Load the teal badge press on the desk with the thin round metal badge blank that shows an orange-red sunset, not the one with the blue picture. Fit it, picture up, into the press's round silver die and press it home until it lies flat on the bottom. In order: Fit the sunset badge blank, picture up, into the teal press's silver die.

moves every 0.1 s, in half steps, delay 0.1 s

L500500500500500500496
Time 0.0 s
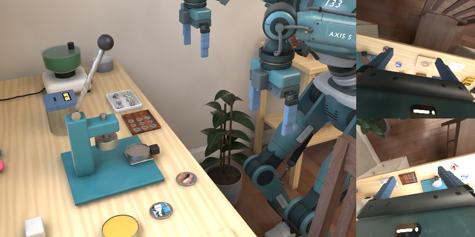C530 R509606534500600500538500408110e520560608 L546611437500600501539501408110e619566425

L492502504499512502500
L482508511498530506496
L465516522495554509500
L452522528490574511496
L444528534485588514500e470506509
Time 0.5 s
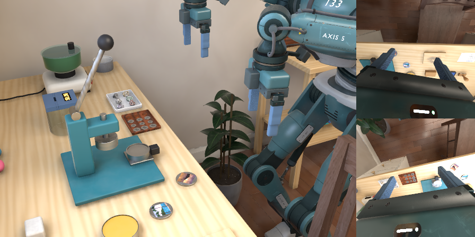C530 R509606534500600500538500408110e519560608 L539614441494600498505498400099e615567426

L441532537482596515497e471504509
L443536537478600514500
L445540538475600511496
L445542536471598509500
L445544536470598509496e468512512
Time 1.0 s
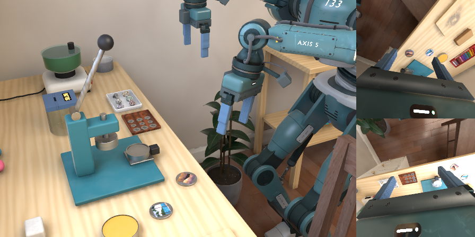C530 R509606534500600500538500408110e520560608 L524624450478597490427477435092e606571428

L448546533466596507500
L450550534462596506497
L454552531458594505500
L454554529456594504496e469512517
L455554525453592503500
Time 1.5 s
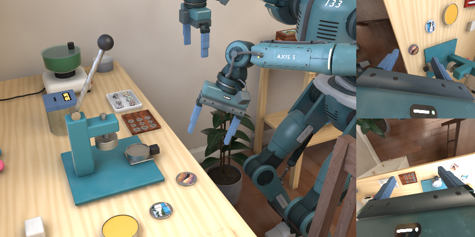C530 R509606534500600500538500408110e520560608 L512637459462591484409466522081e597574432

L456556523449590501496
L460560518446586498500
L461562514444584498500
L465562509452568498500
L473560505468544500500
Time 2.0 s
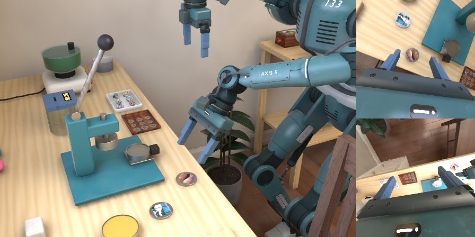C530 R509606534500600500538500408110e520560608 L501653463448582478452494588077e588579438

L481548500485522499500
L488536498
L492520497
L496512501e494500504
hold
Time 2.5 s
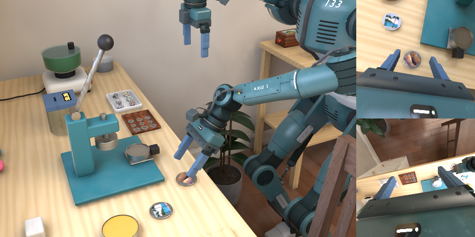C530 R509605534500600500538500408110e520560608 L498661463446581478461500592077e585583441

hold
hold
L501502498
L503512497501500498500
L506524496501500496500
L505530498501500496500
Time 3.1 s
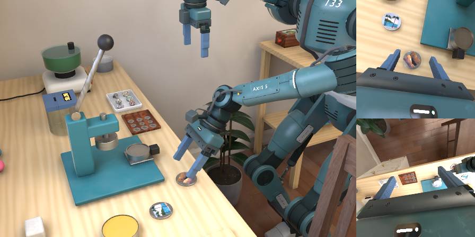C530 R509606534500600500538500408110e519560608 L498663463447582478461500592077e585584441

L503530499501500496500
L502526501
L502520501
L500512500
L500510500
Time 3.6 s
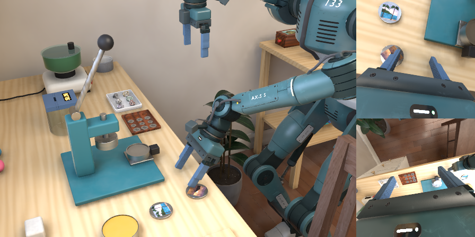C530 R509605534500600500538500408110e519560608 L499668462448583478461500592077e584587442

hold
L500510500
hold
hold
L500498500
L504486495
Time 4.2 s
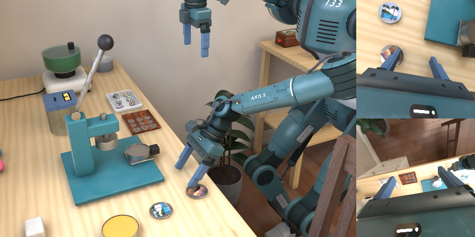C530 R508606534500600500538500408110e519560608 L499668462449583478461501592077e584587442

L513472475
L525466452
L529478440
L528494444
L519502464
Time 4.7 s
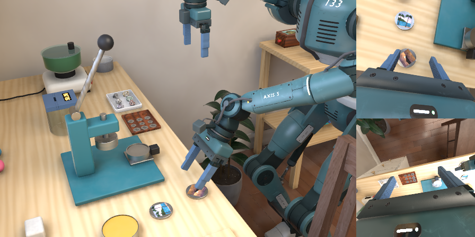C530 R509606534500600500538500408110e520560608 L504663451448583478461500592077e593583435

L510504484
hold
hold
hold
L500510500
L500518500
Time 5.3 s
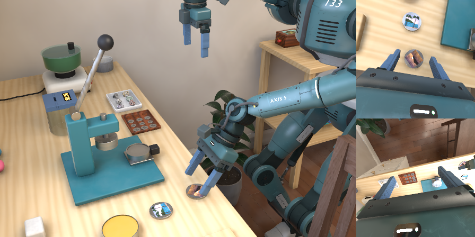C530 R509606534500600500538500408110e519560608 L506664449448583478461500592077e594584434

L500524500
L500522500
L500520500
L500514500
L500510500
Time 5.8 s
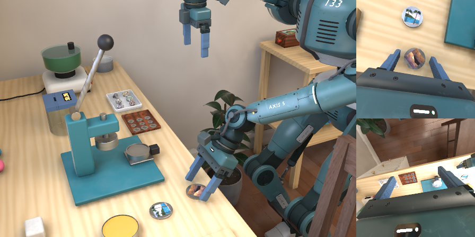C530 R509606534500600500538500408110e519560608 L506670449448583478461500592077e593587434

L500506500
hold
hold
L500498500
L500494500500500500493
hold
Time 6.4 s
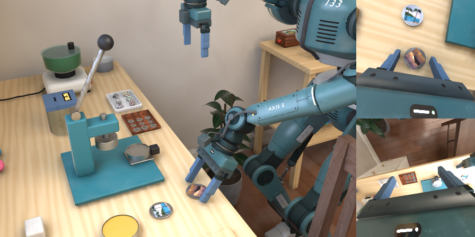C530 R509606534500600500538500408110e519560608 L506670449448583478461500592075e593587434

L500498500
hold
L500502500500500500460
L500500500500500500460
L500500500500500500460
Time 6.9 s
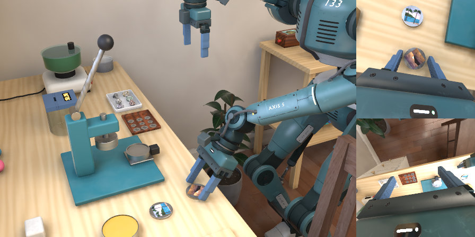C530 R509606534500600500538500408110e519560608 L506669449448583478461500592057e593587434

L500500500500500500490
L497492501500500500490e495490502
L494480506500500500490
L483466519
L469460534
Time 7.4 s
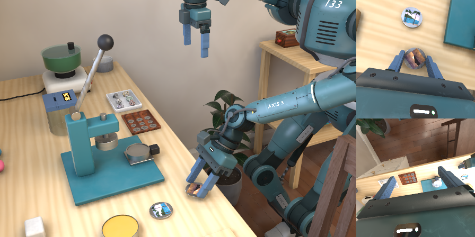C530 R508606534500600500538500408110e520560608 L505667450448583478461500592055e592584435

L454458548
L444462559
L437464565
L436468569
L436472569500500500500
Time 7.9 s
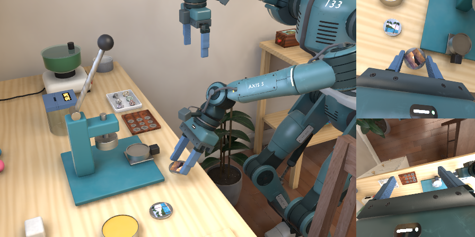C530 R509606534500600500538500408110e520560608 L491657464448583478461500592055e580582447

L434478570e443502573
L432486570e447506579
L435494566e452512583
L444504557
L457510544
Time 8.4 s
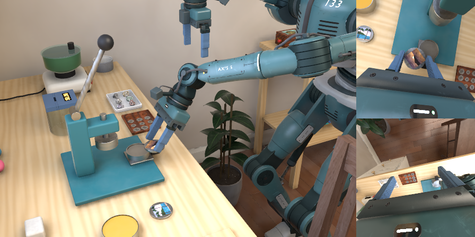C530 R509606534500600500538500408110e520560608 L474653482449583478461500592055e567585467

L474514527
L486512510
L495508502
hold
hold
